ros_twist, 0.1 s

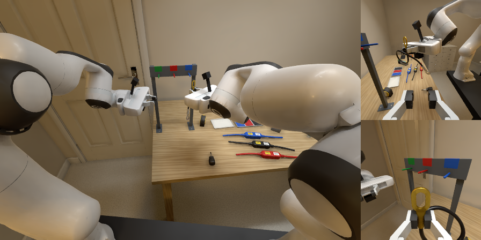R 584 -5 378, 68 73 -4, 73 -68 -5, 9. L 527 183 351, 1 -100 0, -100 -1 -1, 23. Camera -79 7 745, 77 6 -64, 8 -100 0

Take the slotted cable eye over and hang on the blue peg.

right_twist: {linear: {x: 0.030, y: 0.003, z: 0.002}, angular: {x: 0.00, y: 0.02, z: -0.37}}
right_gripper: {position: 0.000}
left_twist: {linear: {x: 0.000, y: 0.000, z: 0.000}, angular: {x: 0.00, y: 0.00, z: 0.00}}
left_gripper: {position: 0.023}
